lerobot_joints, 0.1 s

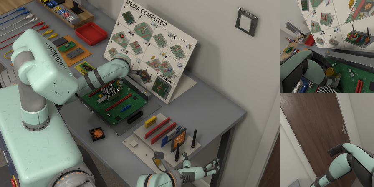R joints 1 13 -12 143 11 -72 111, 440 -177 257, 72 60 -34, 67 -74 11, 81, tips 13 -10 103, 18 89 104, 3 90 105. L joints 20 26 0 100 40 -134 123, 459 415 65, 1 -2 -100, -25 -97 1, 22, tips 12 -21 105, 18 -55 105, 3 -55 105. Torso joints 290. Base. Camera -85 -733 1306, 34 61 -72, 88 -48 1
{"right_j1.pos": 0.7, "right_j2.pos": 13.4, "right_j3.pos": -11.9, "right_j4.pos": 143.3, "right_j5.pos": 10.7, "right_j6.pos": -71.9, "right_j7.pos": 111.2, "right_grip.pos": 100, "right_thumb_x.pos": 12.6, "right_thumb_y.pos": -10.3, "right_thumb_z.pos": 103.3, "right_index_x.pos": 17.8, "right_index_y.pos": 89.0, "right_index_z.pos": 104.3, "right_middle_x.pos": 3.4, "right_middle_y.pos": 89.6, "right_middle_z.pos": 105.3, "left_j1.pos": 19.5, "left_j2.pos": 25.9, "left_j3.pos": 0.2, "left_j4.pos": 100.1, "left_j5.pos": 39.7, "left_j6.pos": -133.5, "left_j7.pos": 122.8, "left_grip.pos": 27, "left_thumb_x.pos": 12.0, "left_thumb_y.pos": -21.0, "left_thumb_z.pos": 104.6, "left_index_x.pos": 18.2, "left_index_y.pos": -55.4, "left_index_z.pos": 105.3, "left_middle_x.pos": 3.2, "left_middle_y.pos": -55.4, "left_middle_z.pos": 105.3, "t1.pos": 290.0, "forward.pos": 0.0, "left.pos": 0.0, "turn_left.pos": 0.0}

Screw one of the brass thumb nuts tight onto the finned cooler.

{"right_j1.pos": 0.6, "right_j2.pos": 13.4, "right_j3.pos": -12.1, "right_j4.pos": 143.5, "right_j5.pos": 10.6, "right_j6.pos": -72.0, "right_j7.pos": 111.2, "right_grip.pos": 100, "right_thumb_x.pos": 12.6, "right_thumb_y.pos": -10.3, "right_thumb_z.pos": 103.3, "right_index_x.pos": 17.8, "right_index_y.pos": 89.0, "right_index_z.pos": 104.3, "right_middle_x.pos": 3.4, "right_middle_y.pos": 89.6, "right_middle_z.pos": 105.3, "left_j1.pos": 23.0, "left_j2.pos": 19.1, "left_j3.pos": 4.4, "left_j4.pos": 96.0, "left_j5.pos": 35.1, "left_j6.pos": -142.3, "left_j7.pos": 131.6, "left_grip.pos": 22, "left_thumb_x.pos": 13.1, "left_thumb_y.pos": -20.4, "left_thumb_z.pos": 104.6, "left_index_x.pos": 18.2, "left_index_y.pos": -50.5, "left_index_z.pos": 105.3, "left_middle_x.pos": 3.2, "left_middle_y.pos": -50.5, "left_middle_z.pos": 105.3, "t1.pos": 290.0, "forward.pos": 0.1, "left.pos": 0.0, "turn_left.pos": 0.0}
